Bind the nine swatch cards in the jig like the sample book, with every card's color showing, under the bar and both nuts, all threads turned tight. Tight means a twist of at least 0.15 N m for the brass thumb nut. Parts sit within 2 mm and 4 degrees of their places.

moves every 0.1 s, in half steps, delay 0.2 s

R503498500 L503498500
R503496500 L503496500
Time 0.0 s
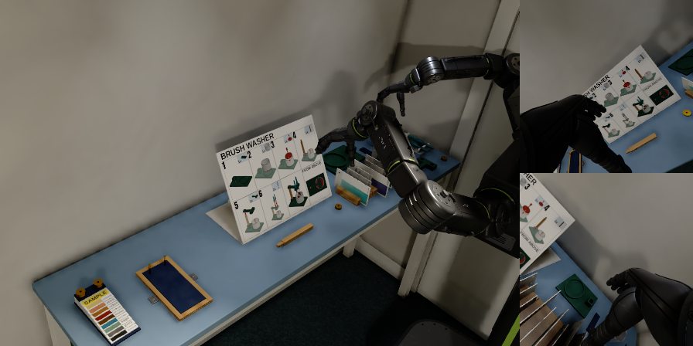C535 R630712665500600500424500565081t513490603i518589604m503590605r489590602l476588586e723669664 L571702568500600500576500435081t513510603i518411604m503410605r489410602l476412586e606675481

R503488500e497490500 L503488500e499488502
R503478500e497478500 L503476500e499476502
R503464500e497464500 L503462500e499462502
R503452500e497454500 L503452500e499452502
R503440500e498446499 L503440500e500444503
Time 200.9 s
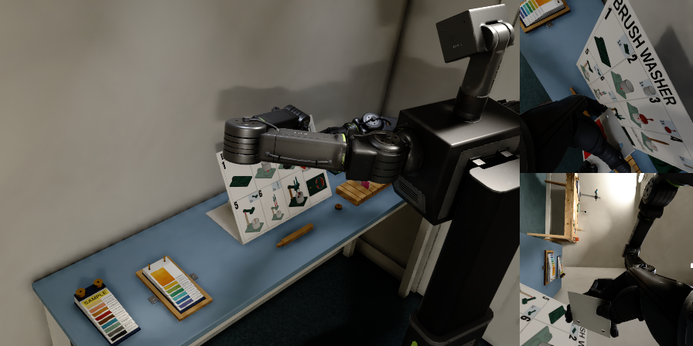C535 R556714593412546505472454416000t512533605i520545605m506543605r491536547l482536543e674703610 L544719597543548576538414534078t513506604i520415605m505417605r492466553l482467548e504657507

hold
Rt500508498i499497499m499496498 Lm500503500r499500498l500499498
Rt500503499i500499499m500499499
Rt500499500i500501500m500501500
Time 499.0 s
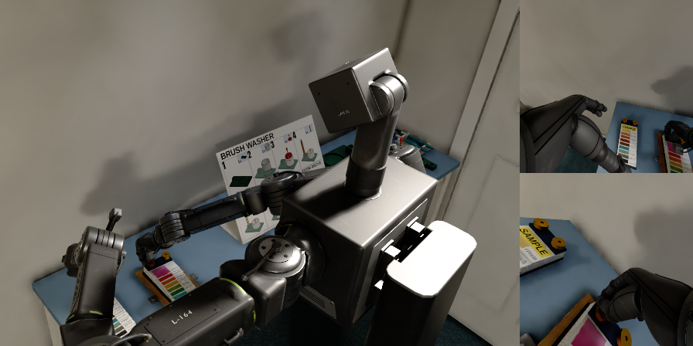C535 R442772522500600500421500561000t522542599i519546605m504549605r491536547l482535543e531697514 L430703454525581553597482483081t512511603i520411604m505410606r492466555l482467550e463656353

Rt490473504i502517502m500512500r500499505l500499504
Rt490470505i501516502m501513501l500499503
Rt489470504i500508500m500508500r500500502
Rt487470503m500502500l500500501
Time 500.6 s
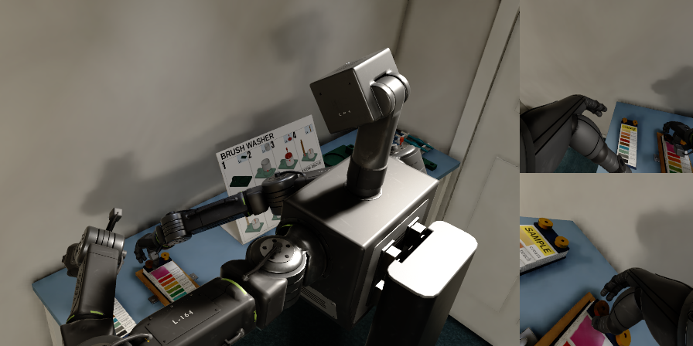C535 R442772521500600500419500559032t512517605i519562605m505562605r492534556l482533550e531697515 L430703454525581553597482483081t512511603i520411604m505410606r492466555l482467550e463656353

R506500499500446500500
R507500500500440500500
R506500502500440500500
R506500502499444502500
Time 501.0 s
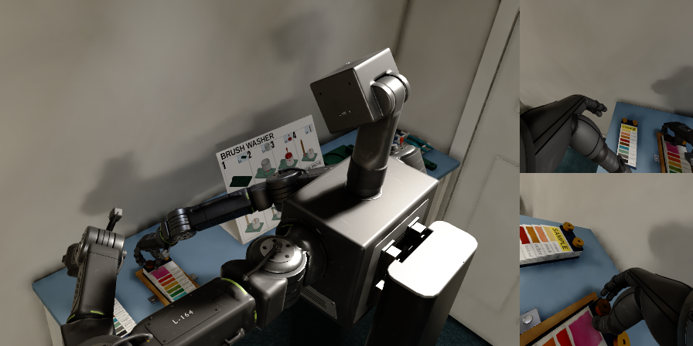C535 R443773521500600500406500534032t512517605i519562605m505562605r492534556l482533550e534698519 L430703454525581553597482483081t512511603i520411604m505410606r492466555l482467550e463656353

R504498501499452502500
R504498501500462503500
R503498500500474503500
R504498498502484501500
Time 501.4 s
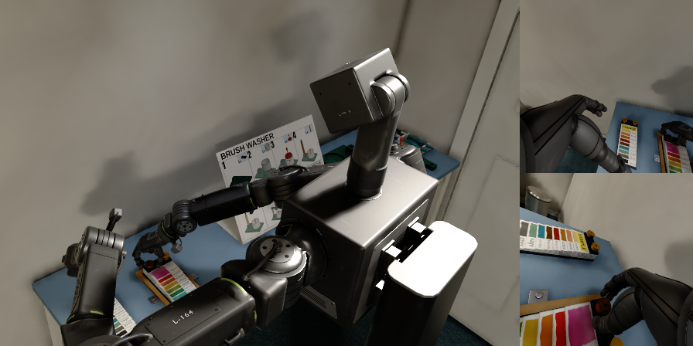C535 R443773521500600499400500506032t512517605i519562605m505562605r492534556l482533550e534697521 L430703454525581553597482483081t512511603i520411604m505410606r492466555l482467550e463657353

hold
R506498499500498500500
hold
hold
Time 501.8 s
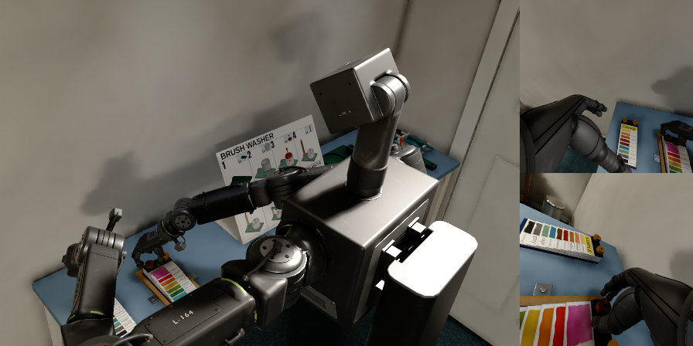C535 R443773521499600500400499494032t512517605i519562605m505562605r492534556l482533550e534697520 L430703454524581553597482483081t512511603i520411604m505410606r492466555l482467550e463657353

hold
R504496501
R504496501501500498500
R503494502
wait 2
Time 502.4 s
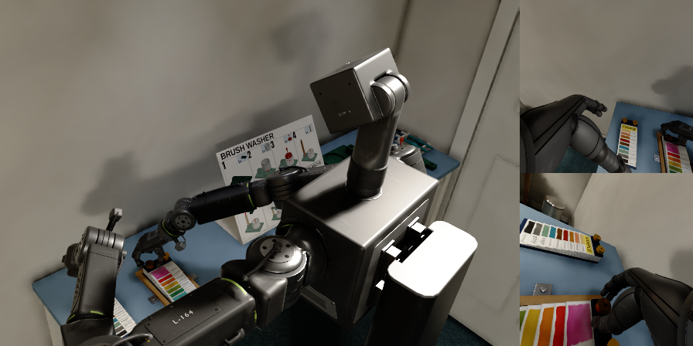C535 R443773521500600499400499494032t513517605i519562605m505562605r492534556l482533550e534697520 L430703454525581553597482483081t512511603i520411604m505410606r492466555l482467550e463657353

R504496501
Rt500503500i501497500m500497500
Rt500506500i501495500m500495500
Ri500495500m500495500
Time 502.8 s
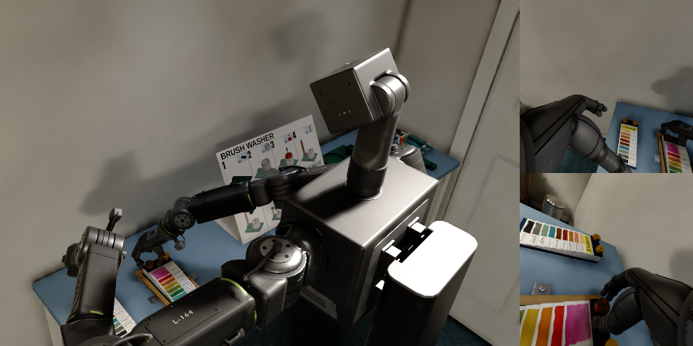C535 R443773522500600500400500494032t512517605i519562605m505562605r492534556l482533550e533697520 L430703454525581553597482483081t512511603i520411604m505410606r492466555l482467550e463657353

Rt500506500i500494500m500495500
Rt500505500i500494500m500495500
Rt500503500i500494500m500495500
Rt501507498i499497499m500497499
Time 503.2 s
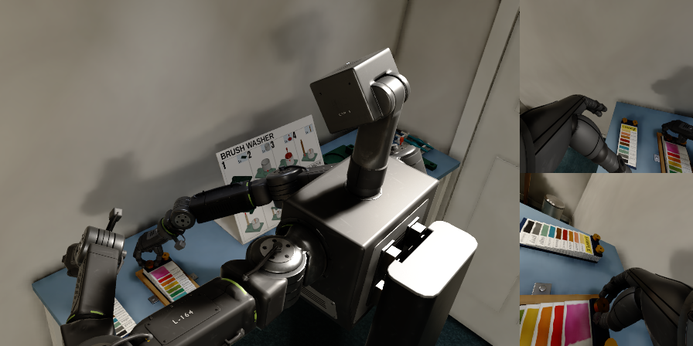C535 R443773522500600500400500494020t512523605i520556606m505556605r492534556l482533550e534697520 L430703454525581553597482483081t512511603i520411604m505410606r492466555l482467550e463657353

Rt502517494i498493497m500493496r500500498l500500499
Rt503527489i498488495m500488494l500500498
Rt503528488i498487495m499487494r500500497
Ri498486495l500500498
Rm499486494r500500498l501500498
Rr500500498
Rr500500498l500500498
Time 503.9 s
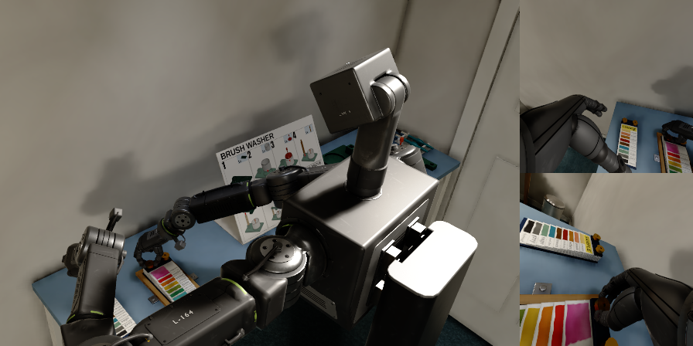C535 R443773522500600500400500494016t513526604i520554605m505555605r492534553l482533548e534697520 L430703454525581553597482483081t512511603i520411604m505410606r492466555l482467550e463657353

hold
Rt502523491i498488496m501489496r500500498l500500498
Rt501519493i498490497m501491496r500500498
Rr500500498l500501498
Rr500501498
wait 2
R504496498500506500500
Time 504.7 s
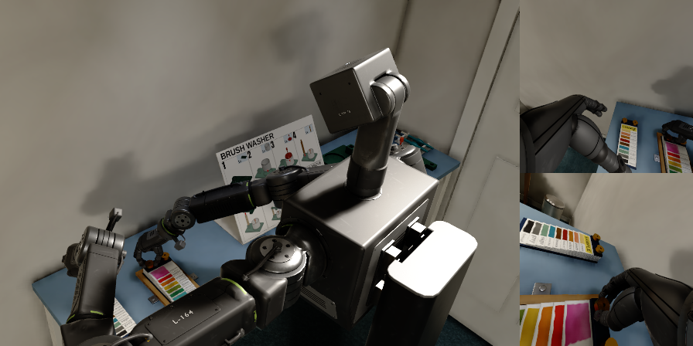C535 R443773522500600500400500494016t513525604i520554605m505555605r492534548l482534543e534697520 L430703454525581553597482483081t512511603i520411604m505410606r492466555l482467550e463657353

R504496498500516500500t501521493m500489496r500501499l500501500
R503496500500526500500t501521492i498489496e498492506
R503496500500530500500t502522492
R503496500500532500500t503523491m499488495r499501499
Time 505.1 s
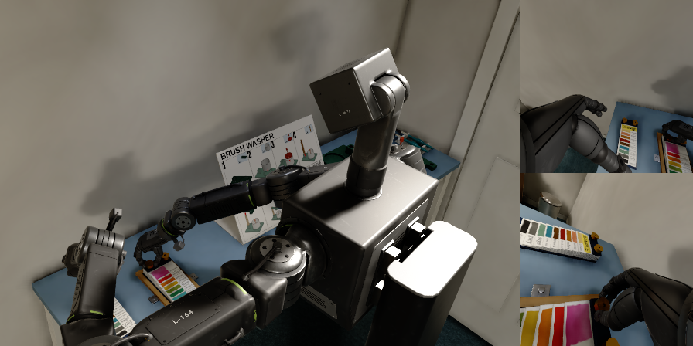C535 R443773522500600500400500499016t512525604i520554605m505555605r492535547l482535543e534697520 L430703454525581553597482483081t512511603i520411604m505410606r492466555l482467550e463657353

R504496498500532500500t504523491
R504496498502534501500
R503496500502534501500t506519493i498491497m500489495
R503496500500534500500t507520493i498490497
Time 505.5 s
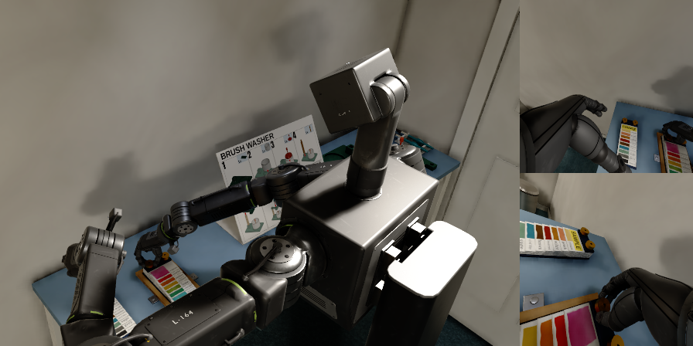C535 R443773522500600500401500515016t509526604i520553605m505555605r491536547l482535543e534696521 L430703454525581553597482483081t512511603i520411604m505410606r492466555l482467550e463657353

R504496501500534500500t509523491i498489496m499487494
R504498501500530500500t510526490i497488496m499486494
R504498501500522500500t511527489
R504498501500516500500t512527489m500485494
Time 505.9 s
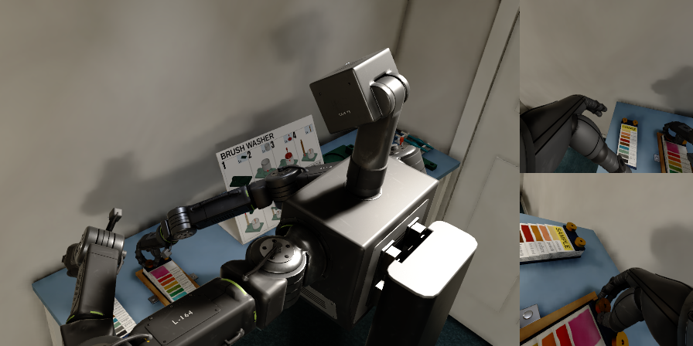C535 R443773522500600500407500536015t507526604i521552605m505555605r491536547l482535543e533697520 L430703454525581553597482483081t512511603i520411604m505410606r492466555l482467550e463657353

R504498501500514500500t514527488i497488495m499485493
R503496500500512500500
R504496498500512500500
R504496498500512500500
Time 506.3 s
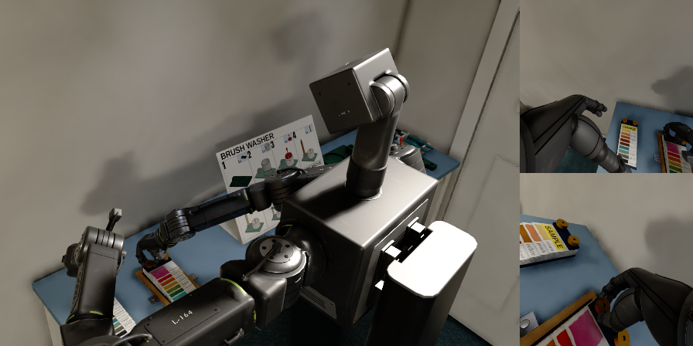C535 R443773522500600500411500545015t507526604i520553605m505554605r491536547l482535543e533697518 L430703454525581553597482483081t512511603i520411604m505410606r492466555l482467550e463657353

R504496498500512500500t514526489i497485495m500487494
R503496500500512500500
R504496498500512500500t515527488
R504496498500512500500
